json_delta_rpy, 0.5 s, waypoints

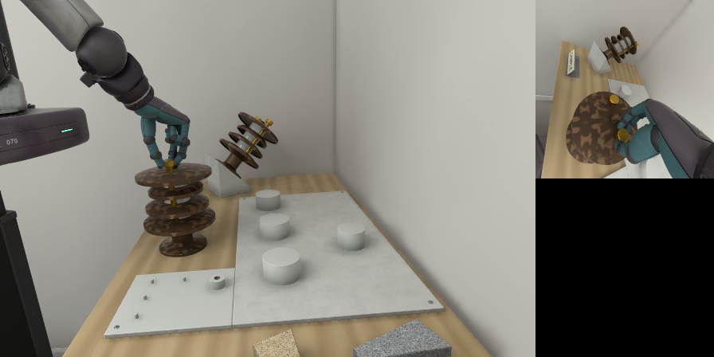R 355 132 1035, 0 0 -100, 32 95 0, 18, tips 15 30 124, 24 62 125, 6 64 125, -9 41 57, -21 40 52. Base. Camera 771 -494 1197, -29 91 -28, 95 29 -5

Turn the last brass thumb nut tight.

{"arm": {"position": {"x": 0.5, "y": -0.2, "z": 0.6}, "rotation": {"roll": 0.0, "pitch": -0.2, "yaw": -65.5}, "grip": 0.04, "thumb": {"thumb_x": 2.0, "thumb_y": 17.9, "thumb_z": -5.0}, "index": {"index_x": -1.0, "index_y": -6.4, "index_z": -1.9}, "middle": {"middle_x": -0.5, "middle_y": -8.4, "middle_z": -3.0}, "ring": {"ring_x": -0.6, "ring_y": 1.6, "ring_z": -1.6}, "little": {"little_x": 0.0, "little_y": 1.1, "little_z": -1.0}}, "base": {"forward": 0.3, "left": 0.8, "turn_left": 0.0}}
